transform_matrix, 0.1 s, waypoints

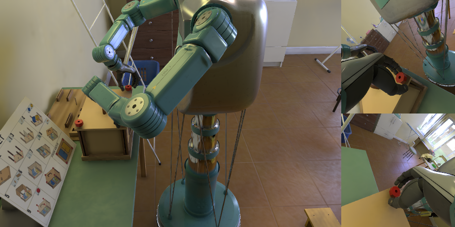R 343 -168 934, 0 0 -100, -83 -56 0, 42, tips 15 19 124, 24 75 125, 7 75 125. L 345 101 933, 0 0 -100, 41 91 0, 41, tips 15 -19 124, 24 -75 125, 6 -75 126. Base. Camera 185 1014 1597, -3 -82 -57, -100 4 -1
right matrix: 0.558 -0.830 0.002 0.343 -0.830 -0.558 0.000 -0.168 0.001 -0.002 -1.000 0.934; gripper: 0.042; thumb: 0.015 0.019 0.124; index: 0.024 0.075 0.125; middle: 0.007 0.075 0.125
left matrix: -0.911 0.412 -0.001 0.345 0.412 0.911 0.001 0.101 0.002 0.001 -1.000 0.933; gripper: 0.041; thumb: 0.015 -0.019 0.124; index: 0.024 -0.075 0.125; middle: 0.006 -0.075 0.126
base: 0.000 0.000 0.000

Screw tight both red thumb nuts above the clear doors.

right matrix: 0.555 -0.832 0.003 0.344 -0.832 -0.555 -0.001 -0.168 0.002 -0.002 -1.000 0.933; gripper: 0.040; index: 0.025 0.075 0.125; middle: 0.007 0.074 0.125
left matrix: -0.904 0.428 -0.001 0.345 0.428 0.904 0.001 0.101 0.001 0.001 -1.000 0.932; gripper: 0.039; thumb: 0.015 -0.021 0.124; index: 0.024 -0.074 0.125; middle: 0.006 -0.073 0.126
